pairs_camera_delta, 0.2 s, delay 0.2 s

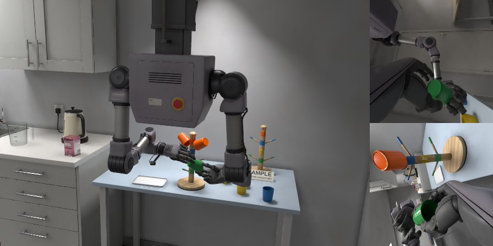R 78 221 1665, -86 -44 -26, -46 42 79, 51, tips 15 13 124, 23 79 125, 5 79 125, -12 43 56, -28 40 50. L 22 190 1647, 86 44 26, -39 24 89, 62, tips 15 -9 125, 24 -87 126, 5 -84 125, -11 -40 66, -27 -38 60. Base. Camera 1568, 3 -98 -22

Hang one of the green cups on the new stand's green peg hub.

R: position x=+0 y=+0 z=+0 grip=-15 thumb thumb_x=+1 thumb_y=+13 thumb_z=-1 index index_x=-1 index_y=-6 index_z=-1 middle middle_x=+0 middle_y=-6 middle_z=-1 ring ring_x=+0 ring_y=+0 ring_z=+0 little little_x=+0 little_y=+0 little_z=+0 | L: position x=+4 y=+2 z=+1 rotation rx=+0.1 ry=-0.1 rz=+0.3 grip=-3 thumb thumb_x=+0 thumb_y=-2 thumb_z=+0 index index_x=+0 index_y=+3 index_z=+0 middle middle_x=+0 middle_y=+3 middle_z=+0 ring ring_x=+0 ring_y=+0 ring_z=+0 little little_x=+0 little_y=+1 little_z=+0 | base forward=+0 left=+0 turn_left=+0.0
